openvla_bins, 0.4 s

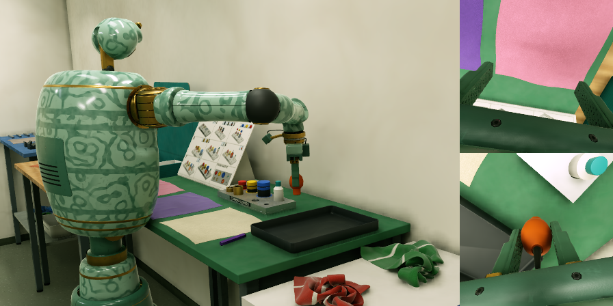R 202 86 1633, 6 98 18, 13 -18 97, 38. L -310 -17 2039, 7 98 18, -51 -12 85, 110. Base. Camera 1336, -5 -98 -17

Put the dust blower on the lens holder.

76 118 141 125 90 122 76 128 128 128 128 128 128 255 128 128 128
